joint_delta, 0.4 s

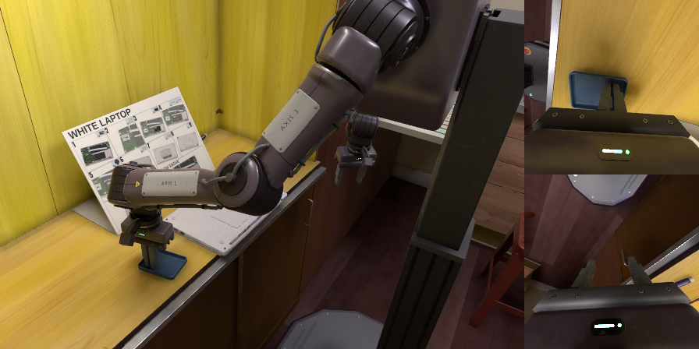R joints 0 63 -67 122 -31 -64 -27, 193 -225 817, 11 -13 -99, 74 67 0, 60. L joints 21 33 -21 57 -64 -48 -8, 473 355 776, 0 0 -100, 97 25 0, 3. Torso joints 864. Base. Camera -107 846 1501, 42 -73 -54, -85 -52 5

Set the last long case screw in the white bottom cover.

R500500500500501500500500 L490511518537459490535497 B500500500
